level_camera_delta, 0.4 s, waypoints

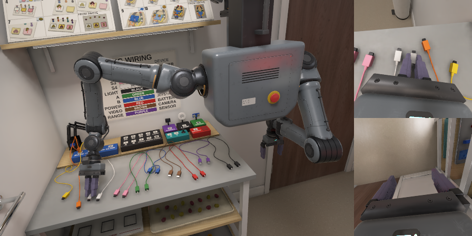R 467 740 1009, 0 100 0, -98 0 -19, 94. L -425 613 669, -6 79 -61, -100 0 9, 15. Base. Camera 1431, -4 41 91, 99 10 0

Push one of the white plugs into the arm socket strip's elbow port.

R500500500 L498462505521499498485 B500500500
